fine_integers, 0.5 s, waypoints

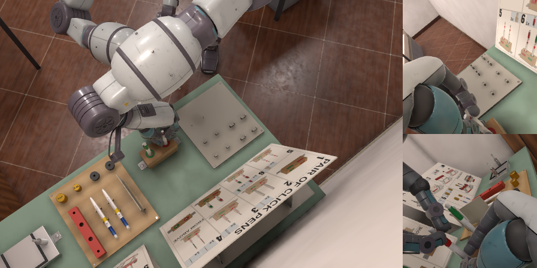R 839 61 874, 66 71 -25, 73 -68 0, 0, tips 21 44 153, 24 70 155, 9 55 80. L 850 65 943, 0 0 -100, 61 -80 0, 4, tips 22 -50 153, 34 -75 154, 9 -73 154. Base. Camera 1156 226 1838, -34 -5 -94, -17 99 0
83935,6128,87421,-19789,-8625,-15282,0,2143,4440,15294,2444,7034,15518,866,5501,7997,85024,6520,94256,29748,10046,5,359,2177,-4970,15274,3364,-7478,15418,928,-7260,15425,0,0,0

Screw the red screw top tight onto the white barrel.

83952,6144,87405,-19790,-8630,-15284,37,2156,4889,15146,2557,6323,15292,866,5501,7982,84790,6595,94170,31353,-978,-72,49,2270,-5730,14995,3269,-6968,15333,828,-6866,15301,17,-11,1
